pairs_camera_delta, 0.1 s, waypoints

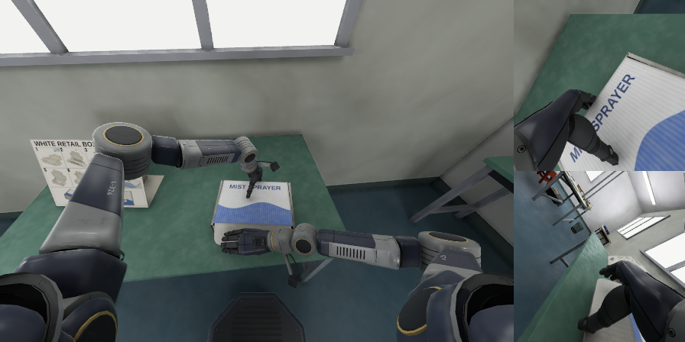R -56 264 593, -42 36 83, -91 -11 -41, 96, tips 22 -7 123, 21 104 125, 4 107 125, -13 107 122, -28 104 102. L -14 73 733, -14 87 47, -35 40 -84, 96, tips 15 12 123, 21 -109 123, 4 -106 125, -13 -107 122, -27 -102 103. Base. Head 0 48. Camera 1452, 0 -67 -75

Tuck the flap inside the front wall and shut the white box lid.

R: position x=+0 y=-20 z=-13 rotation rx=-0.1 ry=+0.8 rz=+0.9 thumb thumb_x=-10 thumb_y=-1 thumb_z=-1 index index_x=+1 index_y=+2 index_z=+0 middle middle_x=+0 middle_y=+0 middle_z=+0 ring ring_x=+0 ring_y=+0 ring_z=+0 little little_x=+0 little_y=+0 little_z=+0 | L: position x=+2 y=-3 z=-4 rotation rx=-4.3 ry=-1.2 rz=+1.3 thumb thumb_x=-1 thumb_y=+1 thumb_z=+0 index index_x=+1 index_y=+1 index_z=+1 middle middle_x=+0 middle_y=+1 middle_z=+1 ring ring_x=+0 ring_y=+0 ring_z=+0 little little_x=-1 little_y=-2 little_z=-1 | base forward=+0 left=-1 turn_left=-0.1 | head pan=+0.1 tilt=-0.2
